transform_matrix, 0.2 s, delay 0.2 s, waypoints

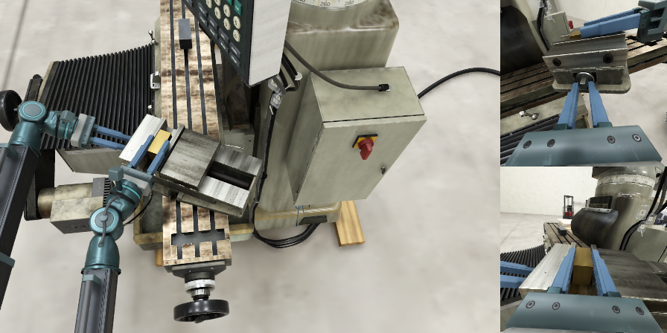R 870 436 103, 95 30 -4, 30 -95 0, 32. L 843 537 30, 51 -79 -35, -86 -50 -11, 18. Camera 584 -29 898, 41 27 -87, 61 -79 5
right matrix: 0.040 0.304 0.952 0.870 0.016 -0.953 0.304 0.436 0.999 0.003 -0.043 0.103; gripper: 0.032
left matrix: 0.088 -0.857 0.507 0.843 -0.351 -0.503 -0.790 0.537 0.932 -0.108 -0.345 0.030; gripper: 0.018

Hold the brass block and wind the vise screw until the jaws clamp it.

right matrix: 0.028 0.304 0.952 0.870 0.013 -0.953 0.303 0.437 1.000 0.004 -0.031 0.104; gripper: 0.000
left matrix: -0.378 -0.768 0.517 0.842 -0.566 -0.250 -0.785 0.537 0.732 -0.590 -0.340 0.030; gripper: 0.000
